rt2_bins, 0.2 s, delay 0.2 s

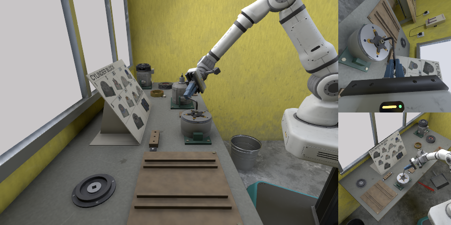R 573 259 138, 7 89 -45, 30 41 86, 5. Base. Camera 321 922 369, 42 -81 -40, -89 -45 -1

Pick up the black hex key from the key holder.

0 128 128 126 127 126 130 255 128 128 128
